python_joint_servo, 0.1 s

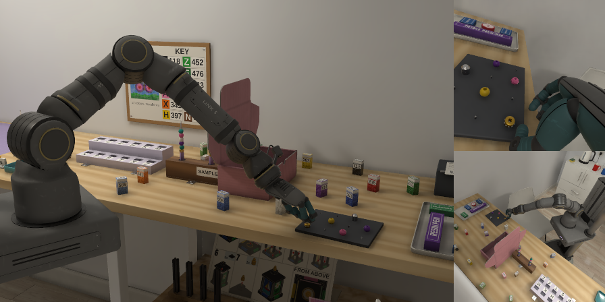R joints -14 51 -42 99 -7 8 96, 555 -240 31, 42 2 -90, 5 -100 0, 14, tips 15 21 90, 14 58 91, 5 37 62. Torso joints 502. Base. Camera -170 -1005 498, 54 80 -28, 83 -56 -1
arm.servo_j([-0.241, 0.897, -0.731, 1.726, -0.120, 0.133, 1.673])
arm.gripper.move(0.014)
arm.move_thumb(0.015, 0.021, 0.090)
arm.move_index(0.014, 0.058, 0.091)
arm.move_middle(0.005, 0.037, 0.062)
torso.move(0.502)
base.move(0.000, 0.000, 0.000)

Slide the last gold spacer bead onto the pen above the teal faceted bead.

arm.servo_j([-0.217, 0.963, -0.709, 1.640, -0.103, 0.156, 1.685])
arm.move_middle(0.005, 0.036, 0.061)
